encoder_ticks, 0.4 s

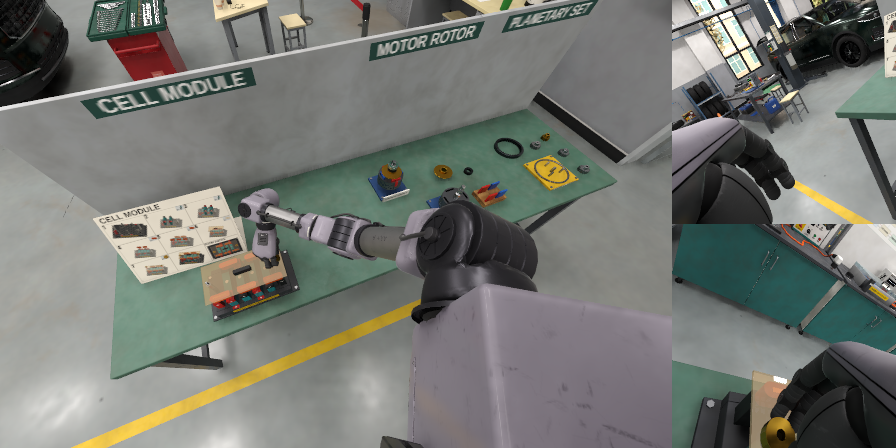R joints 24 23 59 56 -97 -107, 455 -381 953, 0 0 -100, -11 99 0, 21, tips 15 29 124, 22 65 125, 5 64 124, -11 40 63, -27 37 57. L joints -57 8 135 -1 -23 18, 230 276 1057, 30 -14 -94, -95 -10 -29, 42, tips 15 -18 124, 23 -75 125, 5 -75 125, -13 -76 122, -34 -76 109. Torso joints 689. Base. Camera 173 -67 1787, 10 -51 -86, -98 -19 0
2323,2314,2721,2688,941,828,21,15,29,124,22,65,125,5,64,124,-11,40,63,-27,37,57,1396,2144,3579,2040,1789,2251,42,15,-18,124,23,-75,125,5,-75,125,-13,-76,122,-34,-76,109,689,0,0,2048

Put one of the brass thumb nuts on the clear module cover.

2079,2369,3024,2698,1309,1433,6,18,55,115,21,50,121,5,53,120,-11,40,58,-27,37,55,1396,2144,3579,2039,1789,2252,42,15,-18,124,23,-75,125,5,-74,125,-13,-76,122,-34,-76,109,689,0,0,2048
